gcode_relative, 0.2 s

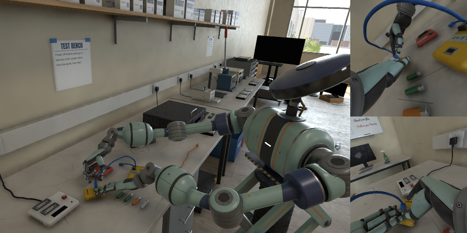R 744 -262 831, -7 73 -68, 100 9 -1, 16, tips 15 25 124, 15 68 126, 7 44 74, -10 40 66. L 644 -185 757, 19 0 -98, -86 47 -17, 30, tips 55 -104 74, 27 -144 97, 4 -154 101, -17 -145 97. Camera 734 639 1460, -32 -88 -35, -95 32 7

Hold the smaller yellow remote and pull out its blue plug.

T1 G91 G1 X-1.1 Y8.5 Z-8.3 A-0.2 B-0.2 C-0.1 S8.7
T1 M100 (thumb) 0.1 1.2 0.0
T1 M100 (index) 0.1 -2.7 0.1
T2 G91 G1 X0.3 Y-1.1 Z-15.0 A0.0 B0.0 C0.0 S29.9
